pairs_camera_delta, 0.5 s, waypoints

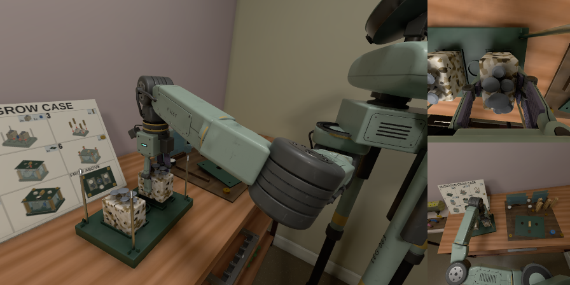R -162 107 556, -10 93 34, 42 -27 87, 51. Base. Camera 395, 11 -93 -34

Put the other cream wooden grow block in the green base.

position x=+0 y=+10 z=+4 grip=-6 | base forward=+0 left=+0 turn_left=+0.0
